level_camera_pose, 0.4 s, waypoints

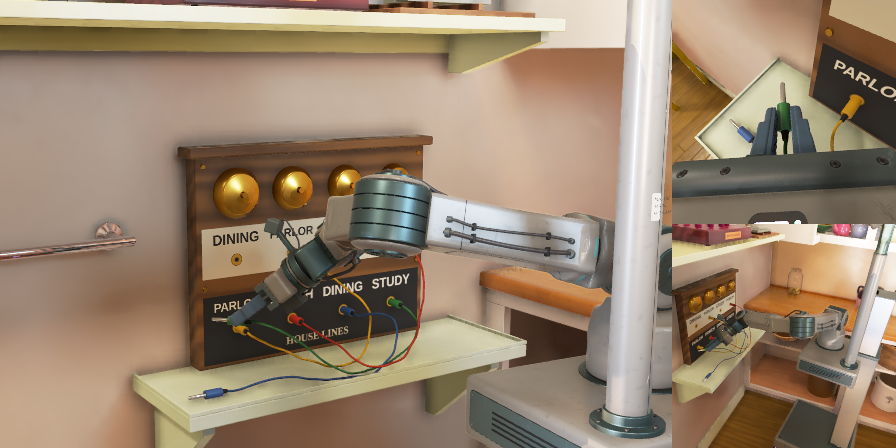R -160 431 1571, -76 63 19, 24 0 97, 13. Base. Camera 551, 0 17 99, 100 0 0
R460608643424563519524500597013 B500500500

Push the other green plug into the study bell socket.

R482586657434563541553501585000
